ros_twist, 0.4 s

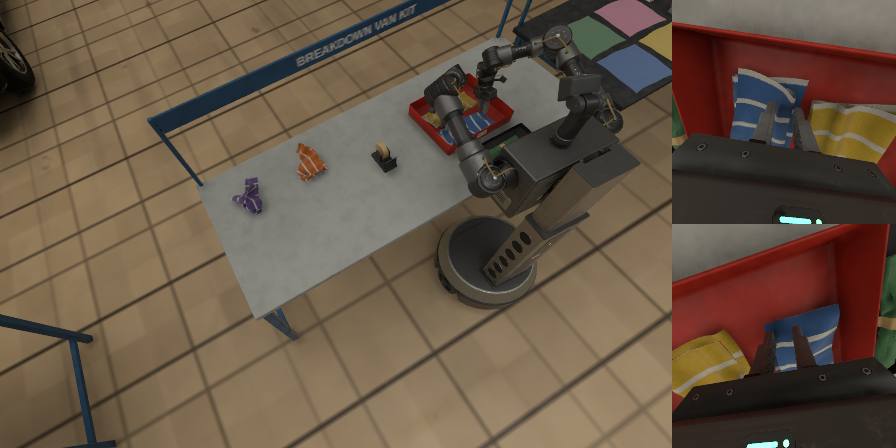R 520 -139 41, -29 0 -96, -96 0 29, 24. L 526 75 38, -29 0 -96, 96 0 -29, 24. Base. Camera -370 970 1407, 44 -12 -89, -44 -90 -9

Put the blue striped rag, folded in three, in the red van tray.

right_twist: {linear: {x: -0.016, y: 0.005, z: 0.036}, angular: {x: -0.01, y: -0.26, z: 0.00}}
right_gripper: {position: 0.024}
left_twist: {linear: {x: -0.001, y: -0.006, z: 0.030}, angular: {x: 0.00, y: -0.25, z: 0.00}}
left_gripper: {position: 0.024}
cmd_vel: {linear: {x: 0.000, y: 0.000}, angular: {z: 0.000}}
